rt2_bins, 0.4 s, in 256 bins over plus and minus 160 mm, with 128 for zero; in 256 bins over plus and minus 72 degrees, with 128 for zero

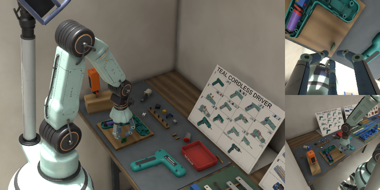R 254 62 76, 0 0 -100, 0 -100 0, 26, tips 0 -21 147, 18 11 147, -18 11 146. Base. Camera -339 -1124 1263, 41 69 -59, 86 -51 0

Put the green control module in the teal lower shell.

0 135 130 112 129 127 129 208 128 128 128 128 128 128 128 128 128 128 128 128
